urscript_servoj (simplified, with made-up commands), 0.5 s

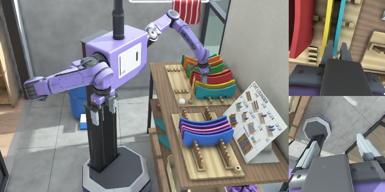R joints 79 101 129 122 -12 -147 85, 329 -428 419, 0 0 -100, 0 -100 0, 94. L joints 48 101 109 120 -86 -74 90, 383 480 157, 15 14 -98, 68 -73 0, 20. Torso joints 830. Base. Camera 1026 -1141 1244, -46 67 -59, 81 59 4
right: servoj([1.3766, 1.7655, 2.2597, 2.1358, -0.2145, -2.5724, 1.4871])
right: rq_move(0)
left: servoj([0.8369, 1.7687, 1.9109, 2.1003, -1.5036, -1.2836, 1.5680])
left: rq_move(201)
set_torso([0.830])
set_base([0.000, 0.000, 0.0000])

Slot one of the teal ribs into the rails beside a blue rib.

right: servoj([1.3754, 1.7626, 2.2601, 2.1352, -0.2151, -2.5732, 1.4896])
left: servoj([0.8589, 1.7067, 1.9197, 1.9824, -1.4723, -1.3086, 1.5018])
set_base([0.000, 0.000, 0.0001])
